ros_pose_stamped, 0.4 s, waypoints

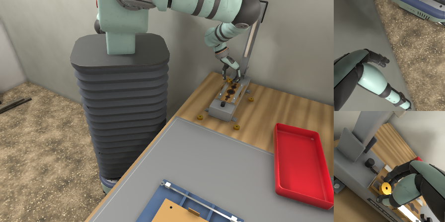R 450 -95 839, 0 0 -100, 77 -64 0, 29, tips 12 18 105, 20 60 105, 5 60 105. L -102 384 500, -68 30 -67, -70 0 71, 81, tips 13 10 103, 18 -89 104, 3 -89 105. Base. Camera -2 -906 1366, 15 75 -64, 98 -17 3
right_pose: {position: {x: 0.4500, y: -0.0946, z: 0.8393}, orientation: {x: -0.905, y: -0.425, z: 0.001, w: 0.002}}
right_gripper: {position: 0.0286}
right_thumb: {thumb_x: 0.0123, thumb_y: 0.0185, thumb_z: 0.1048}
right_index: {index_x: 0.0200, index_y: 0.0597, index_z: 0.1054}
right_middle: {middle_x: 0.0053, middle_y: 0.0597, middle_z: 0.1054}
left_pose: {position: {x: -0.1021, y: 0.3836, z: 0.4996}, orientation: {x: 0.604, y: -0.685, z: -0.370, w: 0.172}}
left_gripper: {position: 0.0806}
left_thumb: {thumb_x: 0.0127, thumb_y: 0.0103, thumb_z: 0.1033}
left_index: {index_x: 0.0178, index_y: -0.0890, index_z: 0.1043}
left_middle: {middle_x: 0.0034, middle_y: -0.0895, middle_z: 0.1053}
base: {forward: 0.0000, left: 0.0000, turn_left: 0.000}

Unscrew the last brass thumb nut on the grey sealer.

right_pose: {position: {x: 0.4510, y: -0.0981, z: 0.8388}, orientation: {x: -0.919, y: -0.393, z: 0.001, w: 0.002}}
right_gripper: {position: 0.0287}
right_thumb: {thumb_x: 0.0124, thumb_y: 0.0185, thumb_z: 0.1049}
right_index: {index_x: 0.0198, index_y: 0.0606, index_z: 0.1060}
right_middle: {middle_x: 0.0052, middle_y: 0.0602, middle_z: 0.1046}
left_pose: {position: {x: -0.1022, y: 0.3831, z: 0.5000}, orientation: {x: 0.604, y: -0.684, z: -0.371, w: 0.171}}
base: {forward: 0.0001, left: 0.0000, turn_left: 0.000}
